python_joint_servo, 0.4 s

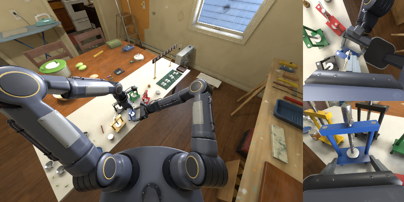R joints 5 75 22 94 -126 -17 38, 451 127 25, 1 82 -58, 100 -1 0, 100. L joints 8 28 17 114 -25 37 -42, 434 134 169, 10 -24 -97, -92 -38 0, 0. Torso joints 523. Camera 47 -1 768, 59 -1 -81, -2 -100 0
right.servo_j([0.084, 1.315, 0.376, 1.643, -2.195, -0.303, 0.671])
right.gripper.move(0.100)
left.servo_j([0.131, 0.482, 0.298, 1.982, -0.434, 0.653, -0.726])
left.gripper.move(0.000)
torso.move(0.523)

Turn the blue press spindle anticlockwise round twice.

right.servo_j([0.082, 1.317, 0.374, 1.641, -2.194, -0.304, 0.671])
right.gripper.move(0.090)
left.servo_j([0.125, 0.519, 0.275, 1.996, -0.460, 0.603, -0.710])
